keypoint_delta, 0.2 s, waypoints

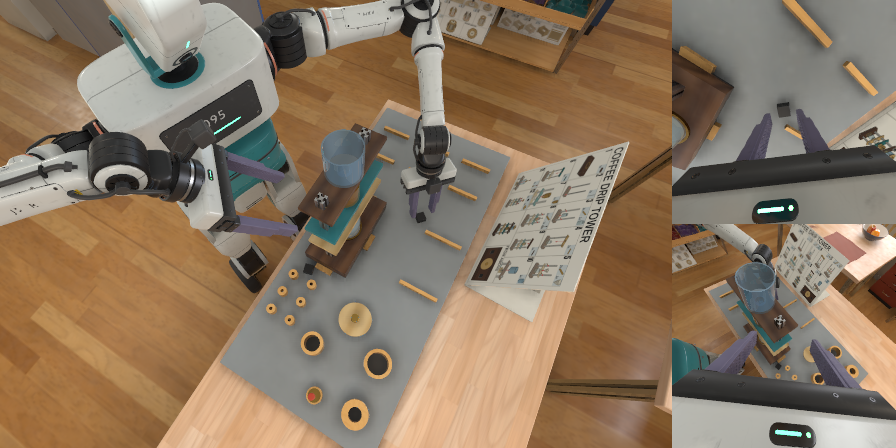R -123 546 286, 62 77 18, 27 1 -96, 100. L 205 904 439, 5 98 -20, 96 0 27, 46. Base. Camera 970, -4 91 40, 100 5 0

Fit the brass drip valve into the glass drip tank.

R501531457490508498490509498 L500500500 B500500500
